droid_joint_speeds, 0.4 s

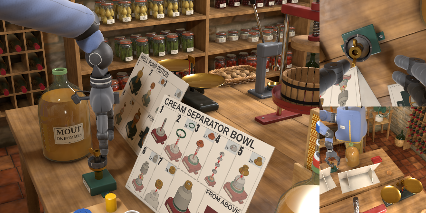R joints 123 14 -119 105 -63 26 75, 715 37 135, -1 0 -100, -24 97 0, 74, tips 0 -50 177, 15 46 178, -15 46 178. Torso joints 516. Base. Camera 1080 -1098 729, -16 91 -38, 99 16 -2

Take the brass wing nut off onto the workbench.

[0.00, 0.02, -0.01, 0.00, 0.00, 0.00, -0.02, 0.52, 0.000, 0.003, 0.000, 0.000, 0.000, 0.000, 0.000, 0.000, 0.000, 0.000, 0.000, 0.000, 0.003]
